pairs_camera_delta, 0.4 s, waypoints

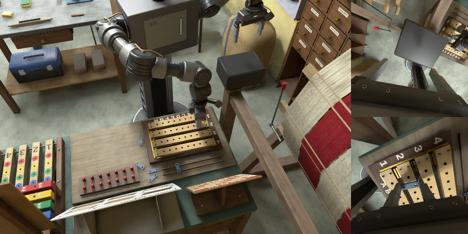R 105 18 1330, 2 63 78, 8 77 -63, 46. L 309 -349 1219, 2 63 78, -92 32 -24, 110. Base. Camera 1129, -2 -63 -78

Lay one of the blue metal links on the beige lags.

R: position x=+34 y=-24 z=+21 rotation rx=-0.1 ry=-5.1 rz=-6.5 grip=-9 | L: position x=+0 y=+0 z=+1 rotation rx=+0.1 ry=-0.1 rz=+0.1
